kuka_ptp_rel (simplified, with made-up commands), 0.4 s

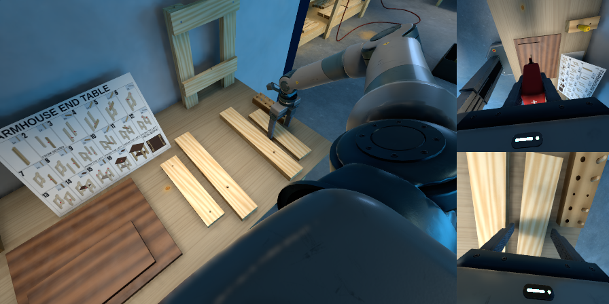R joints 63 73 -108 73 -84 47 3, 451 -677 34, -1 0 -100, -7 -100 0, 100. L joints 107 76 -85 113 117 -96 -48, 470 392 510, 0 -31 -95, 100 0 0, 42. Torso joints 807. Base. Head -42 54. Camera 108 -50 802, 43 -39 -81, -68 -74 0

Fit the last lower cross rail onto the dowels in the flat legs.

R: PTP_REL {A1 1.46, A2 -0.74, A3 -3.21, A4 -0.70, A5 1.57, A6 -1.49, A7 -0.49}
L: PTP_REL {A1 0.19, A2 -0.07, A3 0.12, A4 -0.09, A5 0.16, A6 -0.24, A7 0.10}
L: GRIP(31.6)
SET_torso({t1 -2.1})
